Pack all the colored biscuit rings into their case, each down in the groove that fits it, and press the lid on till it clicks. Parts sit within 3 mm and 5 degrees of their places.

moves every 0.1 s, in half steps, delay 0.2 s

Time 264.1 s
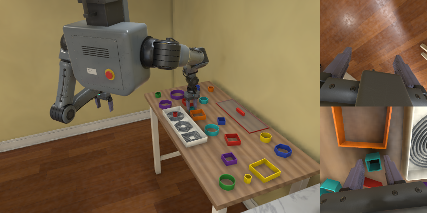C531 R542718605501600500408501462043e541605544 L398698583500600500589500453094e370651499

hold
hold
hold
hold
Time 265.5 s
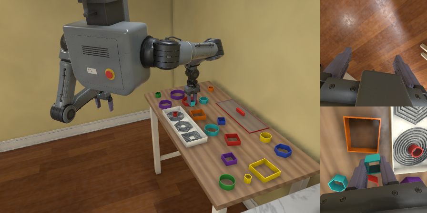C531 R541702593501600500407501463029e560592534 L398698583500600500589500454094e370651499

R487508394500502500500e546498432
R487506394500502500500
R488506397
R488510399497502501500
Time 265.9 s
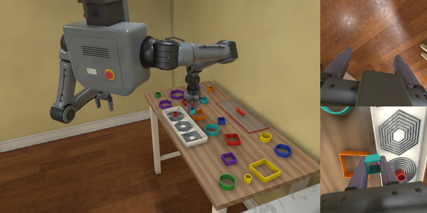C531 R538703569501600501407501464029e572591519 L398698583500600500589500453094e370651499

R488514397e523504440
R488516397500502500500
R489516406
R491514424
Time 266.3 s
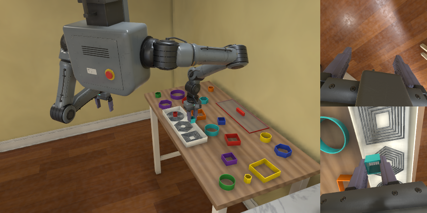C531 R536705546501600500406500465029e579592504 L398698583500600500589500453094e370651499

R493512446
R497506475500502500500
hold
R500500500
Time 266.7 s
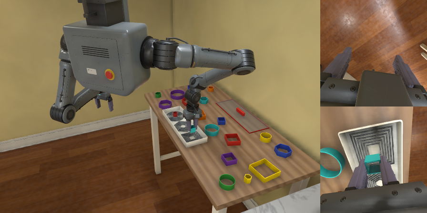C531 R534708529501600500406501466029e582594492 L398698583500600500589500453094e370651499

hold
hold
hold
R502518501
R502534501500498500500e495512513
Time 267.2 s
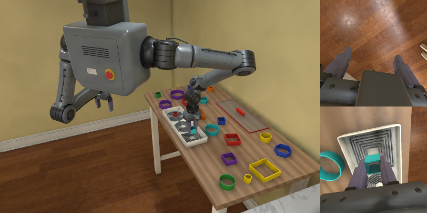C531 R534708528501600500406501467029e582594491 L398698583500600500589500453094e370651499

R500540500
R500536500
R501528498
R501520498500500500510
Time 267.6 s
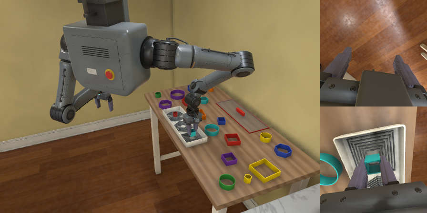C531 R534714528501600500406501466029e581597493 L398698583500600500589500453094e370651499

R500510500500500500509
hold
hold
hold
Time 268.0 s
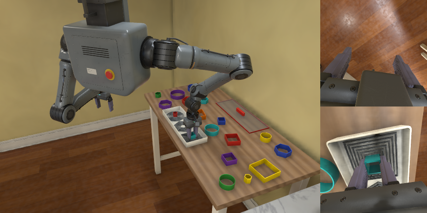C531 R534719528501600500406501466029e580599494 L398698583500600500589500453094e370651499

hold
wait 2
R500478500
R503452497
R514438482
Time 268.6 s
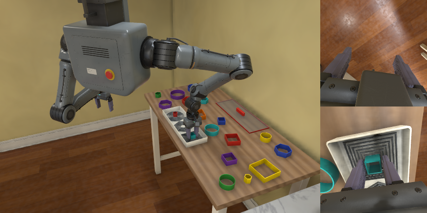C531 R534719528501600500406501466038e580599494 L398698583500600500589500453094e370651499

R523438462500498500505
R538460440500496500500
R549488423500496500500e504482384
R554502416500496500500e497480379
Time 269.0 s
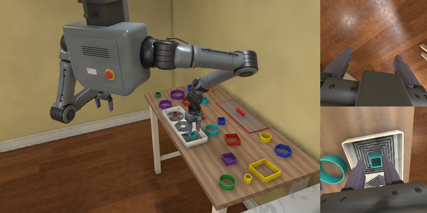C531 R537706524501600500406501465038e583592485 L398698583500600500589500453094e370651499

R555504414500496500500e485480383
R555502418500496500500e477480386
R554504416500496500500
R554504416500496500500
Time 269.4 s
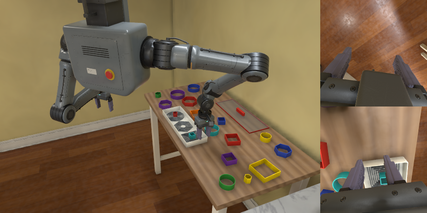C531 R549705506501600500407501462043e583587459 L398698583500600500589500453094e370651499

R555502414500496500500
R556502417500496500500
R554504416500496500500
R553504418500494500500
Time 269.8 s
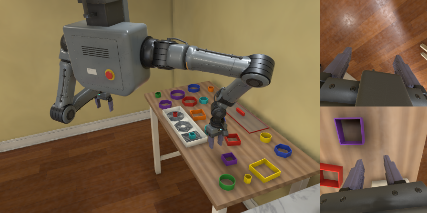C531 R561706487501600500409501460043e576581437 L398698583500600500589500453094e370651499

R554506416500494500500
R556508417500496500500e474486462
R554510416
R553514420500496500500
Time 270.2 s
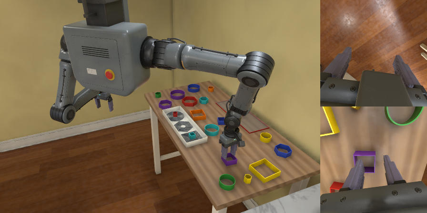C531 R573707468500600500410500456043e569575425 L398698583500600500589500453094e370651499

R549516423
R540512440499498497500
R527510457498498499500
R512506479500498500500
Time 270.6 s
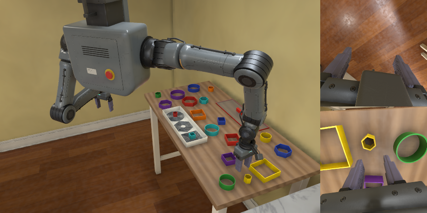C531 R585710450500600500411500454043e566573421 L398698583500600500589500453094e370651499

hold
R500500500
hold
R500502500
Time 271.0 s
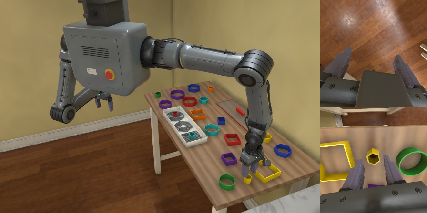C531 R589711445500600500412500452043e566573422 L398698583500600500589500453094e370651499

R500516500
R501532498e523514530
R502538501e529518537
R501534503500500500483e526518533
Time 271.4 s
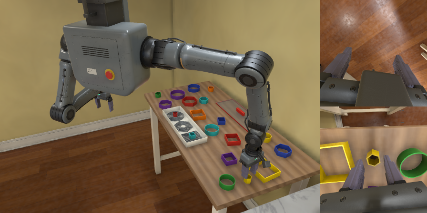C531 R589713444501600500412500453043e567574423 L398698583500600500589500453094e370651499

R499520502e517510522
R498508499e508504512
hold
hold
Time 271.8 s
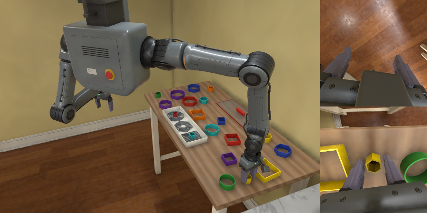C531 R589719445500600500412500452043e572577430 L398698583500600500589500453094e370651499

hold
hold
R500500500500500500496
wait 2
R500476500
R499448502
R496426505
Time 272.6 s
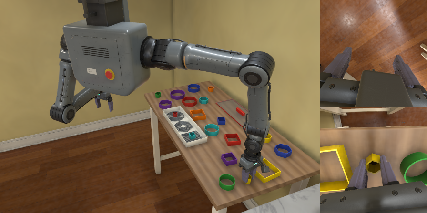C531 R589720444500600500412500452030e573577430 L398698583500600500589500453094e370651499

R489418517500498500500
R474442546500490500500
R460474570499482502500
R452494586499480502500
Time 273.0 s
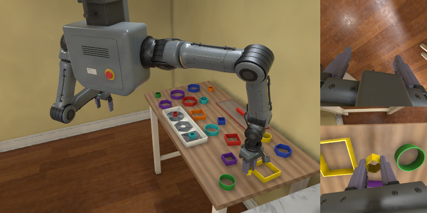C531 R588705446501600500412501452030e565567421 L398698583500600500589500453094e370651499

R450502590500480500500
R448504589500480500500
R449502588500480500500
R450502590502480501500
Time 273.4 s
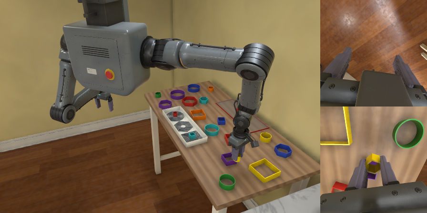C531 R578701464501600500420500440030e568569424 L398698583500600500589500453094e370651499

R450502590502480501500
R451502588500480500500
R448502589500480500500
R448504589499480502500
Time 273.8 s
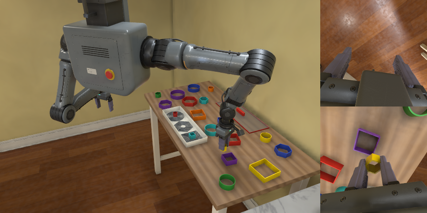C531 R566702484501600501431501428030e574576433 L398698583500600500589500453094e370651499

R451504588498480499500
R451502588500480500500e522544594
R449502588500480500500
R451502588500480500500
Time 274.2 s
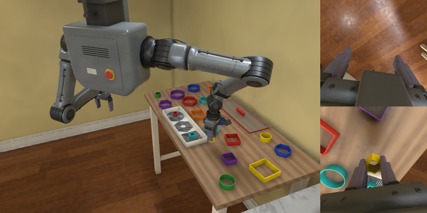C531 R555702504501600500443500418030e581588450 L398698583500600500589500453094e370651499

R448502589500480500500
R450502590500478500500
R452504586500474500500
R452508586500478500500
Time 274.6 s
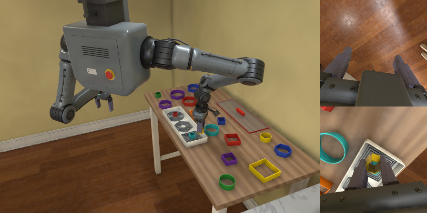C531 R543703523500600500456500410030e583596472 L398698583500600500589500453094e369651499

R449512588500484500500e473524603
R450514586500486500500
R453516583500486500500
R464514565500488500500
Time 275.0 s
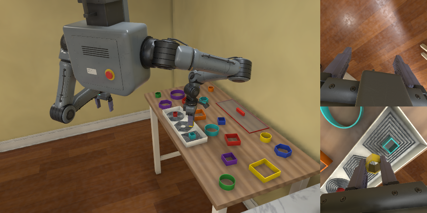C531 R532705543500600500472500404030e578603495 L398698583500600500589500453094e369651499

R475510544500490500500
R488504521
hold
hold
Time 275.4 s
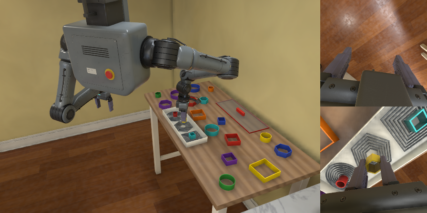C531 R524708558500600500481500402030e571607511 L398698583500600500589500453094e370651499

hold
hold
hold
R500518500500498500500
R502536501
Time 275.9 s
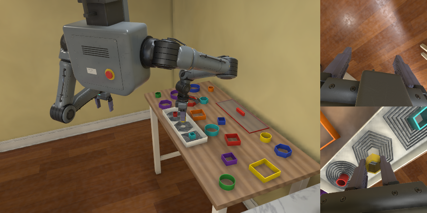C531 R523708558500600500481500402030e570607511 L398698583500600500589500453094e370651499

R500540500
R499534502
R500528500
R502520501500500500510
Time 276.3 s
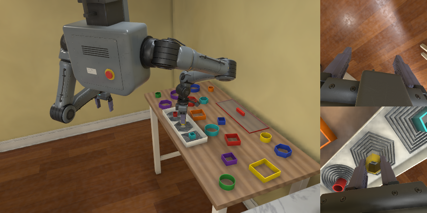C531 R523715558500600500482500402030e568611512 L398698583500600500589500453094e370651499

R500510500500500500508
R500504500
hold
hold
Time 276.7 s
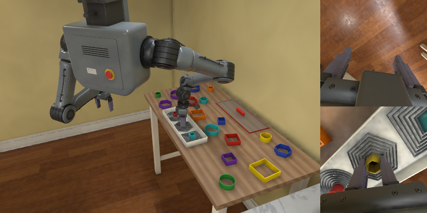C531 R523718558500600500482500402030e568613512 L398698583500600500589500453094e370651499

hold
hold
hold
R500474500
R500450500e515472501
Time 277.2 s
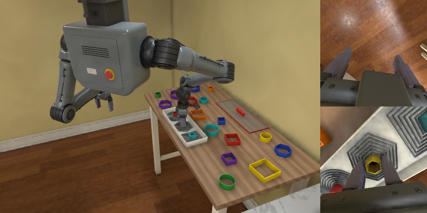C531 R524719558500600500482500402038e568613512 L398698583500600500589500453094e370651499

R501446503
R499454502
R500472500
hold
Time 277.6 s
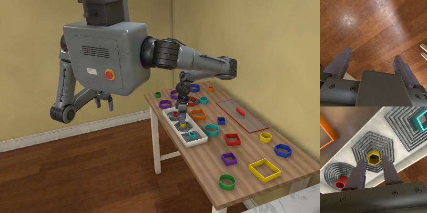C531 R523708559500600500482500402038e570607512 L398698583500600500589500453094e370651499

hold
hold
B500499502
B502495509
B504490520
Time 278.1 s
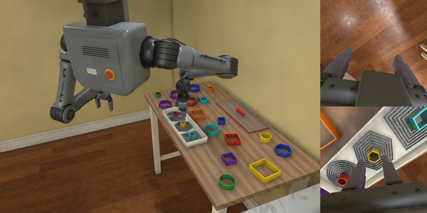C531 R524707559500600500482500402038e571607512 L398698583500600500589500454094e370651499

B506485531
B509481540
B511477549
B512473557
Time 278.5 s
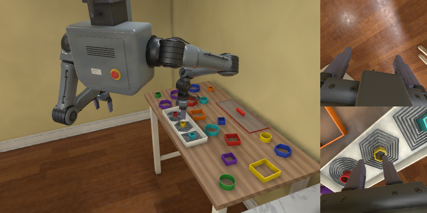C531 R524707564500600500489500401038e574607519 L397698579500600500592500460094e374651494

B514470564
B516468569
B517466573
B517465576
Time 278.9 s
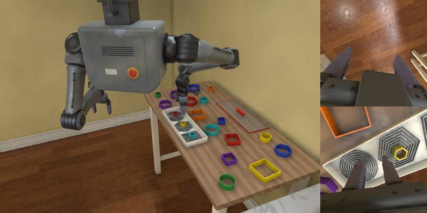C531 R524707578500600500508500400038e580607541 L396698569500600500597500478094e388651482

B517464577
B518464577
B518465576
B517466573
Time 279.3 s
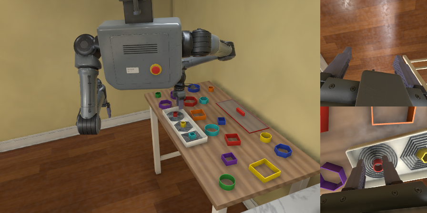C531 R520707595501600500531500405038e583607572 L397698557500600500600500501094e410651471

B515468569
B514471563
B512474555
B510477548
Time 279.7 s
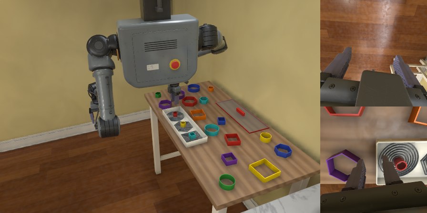C531 R512707610501600500551500414038e579607603 L401698546500600500597500523094e433651465

B508482539
B506486530
B504491520
B502496509
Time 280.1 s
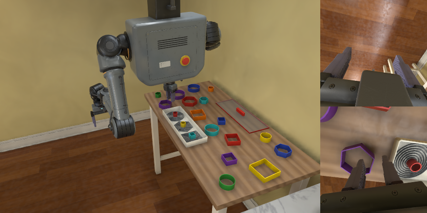C531 R506707619501600500563500422038e572607623 L405698540500600500593500537094e449651463

hold
hold
hold
hold
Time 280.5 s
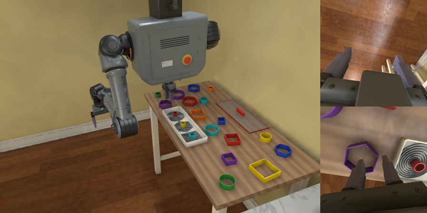C531 R504707620501600500565500424038e570607627 L405698539500600500592500539094e453651463

hold
R520500514500496500519
R544500530500490500500
R566500545500486500500
R580500554500484500500
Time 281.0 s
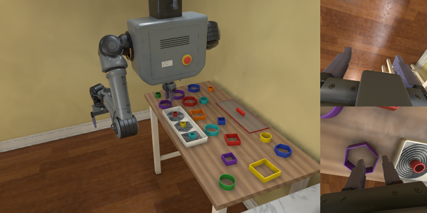C531 R506707621500600500566500425038e572606627 L405698539500600500592500539094e453651463

R584500560500484500500
R584500560500482500500
R584500560500482500500e553470484
R586498559500482500500
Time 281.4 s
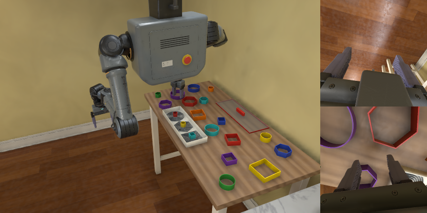C531 R522707633501600500574500433057e585601624 L406698539500600500592500539094e453651464

R586498559500482500500
R586500559500482500500
R584500560500482500500
R584500560500482500500
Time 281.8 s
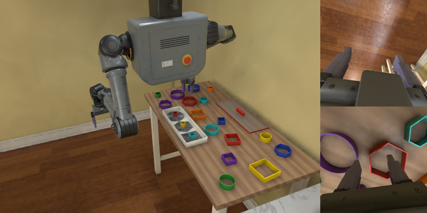C531 R541707647500600500583500444057e596596620 L406698539500600500592500539094e453651464

R585502558500478500500
R585502558500476500500
R584506560502480501500e502492501
R584510560502486501500e490496509
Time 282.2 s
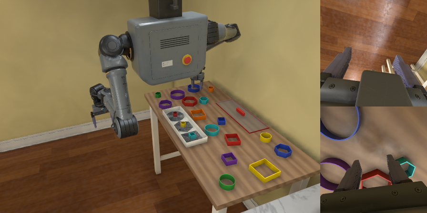C531 R560707660500600499590500457057e601593618 L405698539500600500592500539094e453651464

R583512558501486498500e480504512
R578514554501486498500e475516514
R563514543500488500500
R544510530500490500500
